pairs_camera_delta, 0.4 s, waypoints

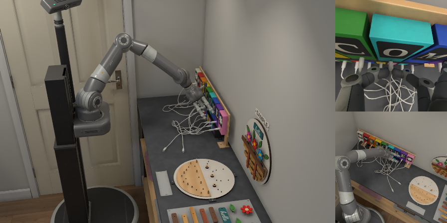R 237 -15 2330, 56 71 42, 16 40 -90, 4, tips 0 -16 158, 30 126 156, 0 11 161, -30 125 156. Base. Camera 2144, -1 -86 -50

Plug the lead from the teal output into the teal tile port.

position x=+2 y=+3 z=+1 rotation rx=+1.0 ry=+1.5 rz=-1.5 grip=+7 thumb thumb_x=+0 thumb_y=-4 thumb_z=+0 index index_x=+0 index_y=+0 index_z=+0 middle middle_x=+0 middle_y=+4 middle_z=+0 ring ring_x=+0 ring_y=+0 ring_z=+0 | base forward=+0 left=+0 turn_left=+0.0
